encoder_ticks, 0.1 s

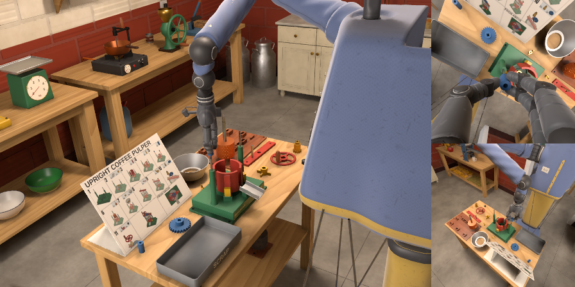R joints 110 27 -117 126 -68 4 -112, 594 -89 295, 1 -4 -100, 45 -89 4, 9, tips 0 -16 176, 15 16 178, -15 15 178. Torso joints 800. Base. Camera -177 1094 1057, 47 -75 -47, -86 -50 -6
3303,2356,713,3477,1275,2093,779,9,0,-16,176,15,16,178,-15,15,178,800,0,0,2048

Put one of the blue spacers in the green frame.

3300,2358,712,3478,1278,2086,778,0,0,-5,172,15,4,173,-15,6,175,800,0,0,2048
